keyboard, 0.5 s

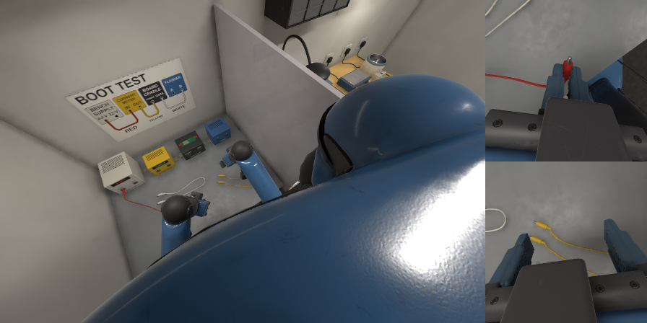R -54 686 367, -23 91 34, 83 0 56, 94. L -163 658 150, 6 96 28, 97 2 -26, 11. Base. Camera 839, 0 89 46, 100 0 0

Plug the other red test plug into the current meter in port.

R> a9 f16 s4 k1 q10 l4 x58 L> a62 f48 s47 k6 q14 x11
